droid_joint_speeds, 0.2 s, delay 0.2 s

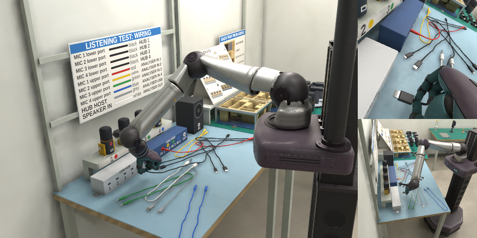R joints 23 82 49 78 89 -84 -7, 579 -50 36, 19 -5 -98, -42 -91 -4, 0, tips 18 38 106, 19 52 107, 6 45 63, -10 42 56, -22 42 50. Torso joints 773. Base. Camera 87 1109 729, 27 -90 -35, -96 -27 -4

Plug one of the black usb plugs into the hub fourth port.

[-0.01, 0.01, 0.00, -0.02, 0.00, 0.00, -0.01, 1.00, 0.000, 0.000, 0.000, 0.000, 0.000, 0.000, 0.000, 0.000, 0.000, 0.000, 0.000, 0.000, 0.000, 0.000, 0.000, 0.000, 0.000, 0.000, 0.00]
